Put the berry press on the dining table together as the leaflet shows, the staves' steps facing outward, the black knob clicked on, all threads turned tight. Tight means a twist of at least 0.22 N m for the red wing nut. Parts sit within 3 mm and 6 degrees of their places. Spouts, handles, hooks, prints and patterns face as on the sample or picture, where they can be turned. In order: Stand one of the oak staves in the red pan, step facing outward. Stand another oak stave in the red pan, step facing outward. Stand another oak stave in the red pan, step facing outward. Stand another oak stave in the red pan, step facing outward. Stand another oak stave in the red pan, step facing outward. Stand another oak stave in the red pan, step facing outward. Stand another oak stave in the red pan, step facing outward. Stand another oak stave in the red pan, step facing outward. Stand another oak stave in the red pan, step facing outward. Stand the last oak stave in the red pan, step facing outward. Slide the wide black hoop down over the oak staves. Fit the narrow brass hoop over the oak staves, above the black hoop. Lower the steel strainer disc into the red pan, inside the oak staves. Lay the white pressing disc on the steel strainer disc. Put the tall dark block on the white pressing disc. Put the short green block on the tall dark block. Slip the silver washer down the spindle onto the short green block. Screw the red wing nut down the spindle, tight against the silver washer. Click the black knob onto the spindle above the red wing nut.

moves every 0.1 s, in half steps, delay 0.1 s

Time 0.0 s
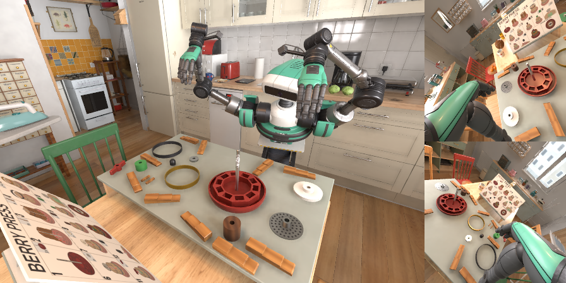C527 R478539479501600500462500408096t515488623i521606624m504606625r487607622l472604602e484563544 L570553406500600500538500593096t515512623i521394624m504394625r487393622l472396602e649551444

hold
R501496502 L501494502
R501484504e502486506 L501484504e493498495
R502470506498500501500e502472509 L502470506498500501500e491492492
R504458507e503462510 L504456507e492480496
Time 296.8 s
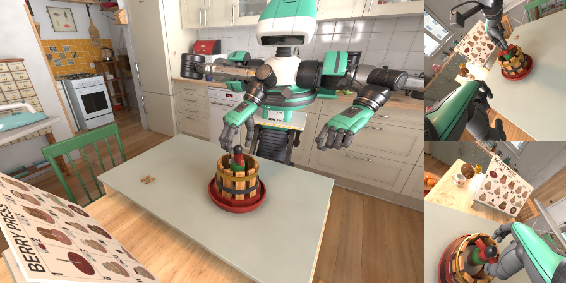C527 R517575388499600500413500451057t515511625i524583625m506583625r491540564l478540557e479524461 L586576379500600500594500535031t516484607i516421608m506456574r490460566l478461560e684541421

hold
Rl500499501
Rl501499502
hold
R500496500
R500488500
R497478504500496500500
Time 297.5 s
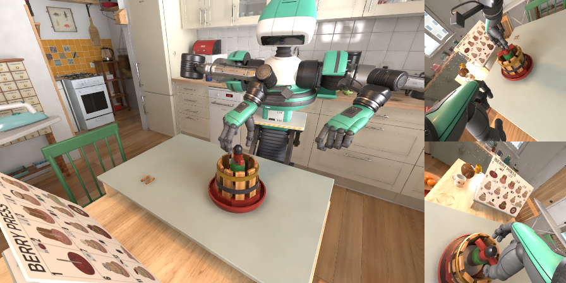C527 R517575388499600500413500451060t515509625i524584625m506584625r491540566l479539560e479524461 L586576379500600500594500535031t516484607i516421608m506456574r490460566l478461560e684541421

R493470508500490500500
R483470519500480500500
R473478533500466500500
R464490546500452500500
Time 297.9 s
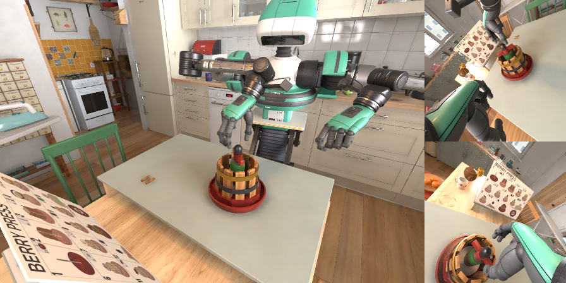C527 R516570390499600500416500445060t515509625i524584625m506584625r491540566l479539560e477522464 L586576379500600500594500535031t516484607i516421608m506456574r490460566l478461560e684541421

R457500554500442500500
R453506560500438500500
R451510561500436500500e439520622
R453510560500434500500
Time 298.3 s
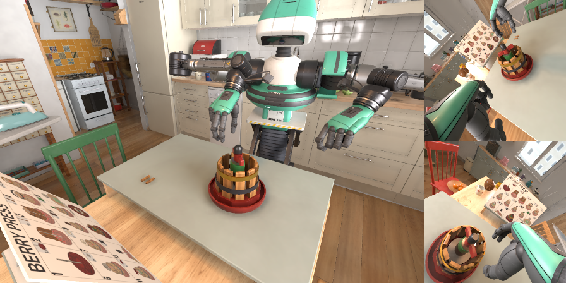C527 R507569400499600500443499418060t515509625i524584625m506584625r491540566l479539560e463525483 L586576379500600500594500535031t516484607i516421608m506456574r490460566l478461560e684541421

R453508560502434499500
R453508560502434499500
R451510559500434500500
R453508555500438500500
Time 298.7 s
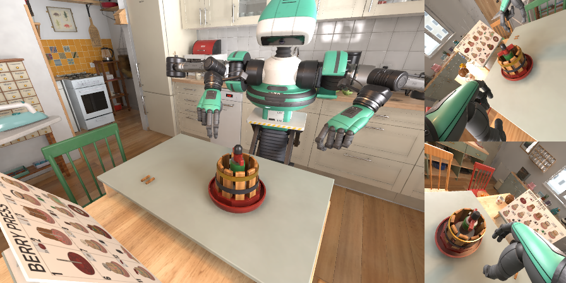C527 R498571413499600500487500401060t515509625i524584625m506584625r491540566l479539560e455531508 L586576379500600500594500535031t516484607i516421608m506456574r490460566l478461560e684541421

R460508550500444500500
R467506538500456500500
R478504524500472500500
R488502512503484501500
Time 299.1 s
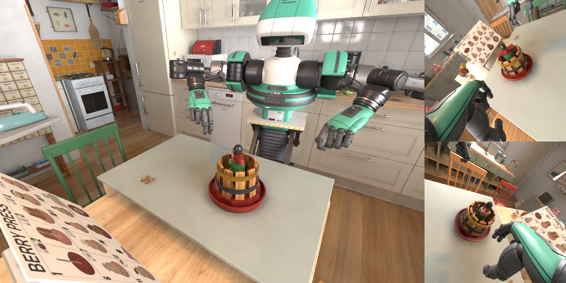C527 R490573423500600499526499403060t515509625i524584625m506584625r491540566l479539560e455535525 L586576379500600500594500535031t516484607i516421608m506456574r490460566l478461560e684541421

R494502507503492501500
hold
hold
hold
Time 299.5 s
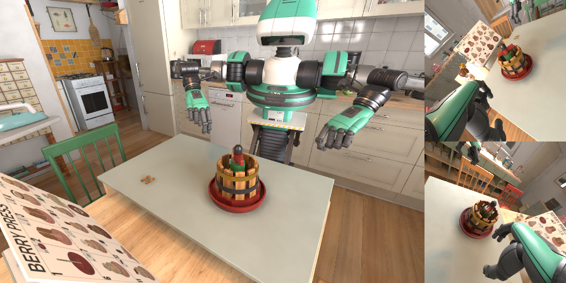C527 R488574425499600500533500406060t515509625i524584625m506584625r491540566l479539560e455535527 L586576379500600500594500535031t516484607i516421608m506456574r490460566l478461560e684541421

hold
hold
hold
hold
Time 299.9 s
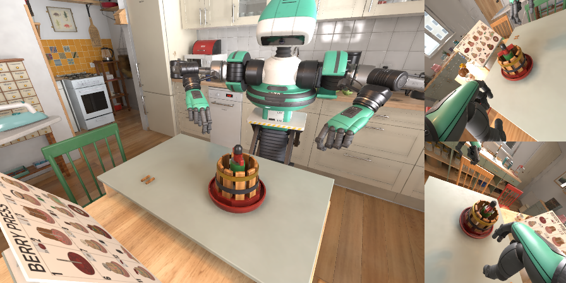C527 R488574425499600500533500406060t515509625i524584625m506584625r491540566l479539560e455535527 L586576379500600500594500535031t516484607i516421608m506456574r490460566l478461560e684541421

hold
hold
hold
hold
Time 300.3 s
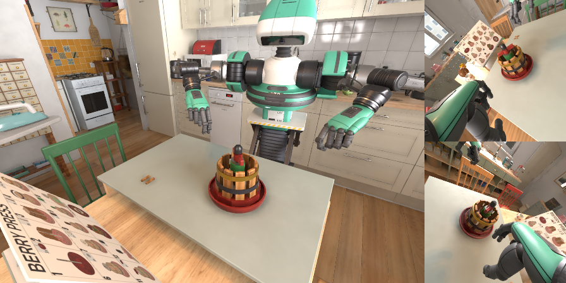C527 R488574425499600500533500406060t515509625i524584625m506584625r491540566l479539560e455535527 L586576379500600500594500535031t516484607i516421608m506456574r490460566l478461560e684541421

done
